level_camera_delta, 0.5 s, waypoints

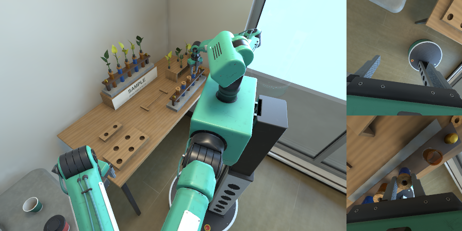R 166 849 1218, -1 100 1, 89 0 45, 32. L -239 629 213, 0 100 0, 35 0 94, 110. Base. Camera 1852, 0 75 66, 100 0 0

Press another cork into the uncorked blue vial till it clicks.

R500499498500500500522 L500500500500500500500 B500500500
